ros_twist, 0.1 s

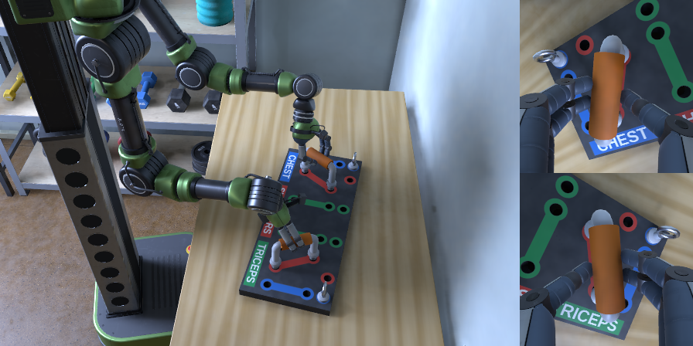R 459 -383 930, 40 -20 -89, 10 -96 26, 27, tips 0 -21 145, 12 23 147, -12 22 147. L 594 -83 933, 39 -12 -91, -78 -57 -26, 27, tips 0 22 145, 12 -22 146, -12 -22 147. Base. Camera 244 -1266 2122, 10 69 -72, 99 -15 -1

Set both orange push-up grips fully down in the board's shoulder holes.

right_twist: {linear: {x: 0.002, y: -0.002, z: -0.045}, angular: {x: 0.00, y: 0.00, z: 0.00}}
right_gripper: {position: 0.012}
right_thumb: {thumb_x: 0.000, thumb_y: 0.000, thumb_z: 0.000}
right_index: {index_x: 0.000, index_y: 0.000, index_z: 0.000}
right_middle: {middle_x: 0.000, middle_y: 0.000, middle_z: 0.000}
left_twist: {linear: {x: 0.003, y: 0.003, z: -0.048}, angular: {x: 0.00, y: 0.00, z: 0.00}}
left_gripper: {position: 0.013}
left_thumb: {thumb_x: 0.000, thumb_y: 0.000, thumb_z: 0.000}
left_index: {index_x: 0.000, index_y: 0.000, index_z: 0.000}
left_middle: {middle_x: 0.000, middle_y: 0.000, middle_z: 0.000}
cmd_vel: {linear: {x: 0.000, y: 0.000}, angular: {z: 0.00}}
